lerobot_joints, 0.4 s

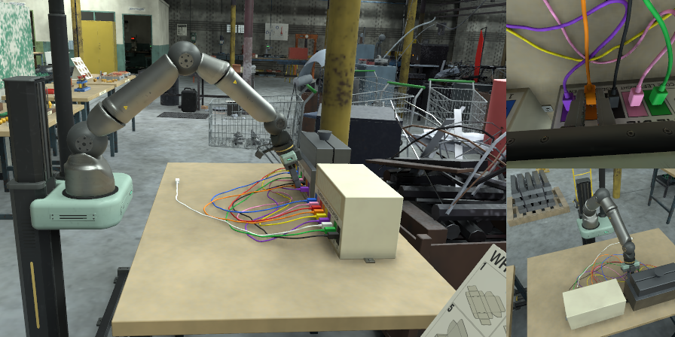R joints -4 44 8 87 -18 29 23, 707 92 67, 38 0 -92, 0 100 0, 14. Torso joints 536. Base. Camera 408 -1395 533, 9 96 -27, 100 -9 3
{"j1.pos": -3.8, "j2.pos": 43.7, "j3.pos": 7.9, "j4.pos": 86.6, "j5.pos": -18.3, "j6.pos": 28.7, "j7.pos": 22.6, "grip.pos": 12, "t1.pos": 536.4, "forward.pos": 0.0, "left.pos": 0.0, "turn_left.pos": 0.0}

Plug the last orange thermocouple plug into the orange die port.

{"j1.pos": -3.5, "j2.pos": 45.9, "j3.pos": 8.3, "j4.pos": 82.5, "j5.pos": -18.0, "j6.pos": 30.7, "j7.pos": 21.8, "grip.pos": 0, "t1.pos": 536.4, "forward.pos": 0.0, "left.pos": 0.2, "turn_left.pos": 0.0}
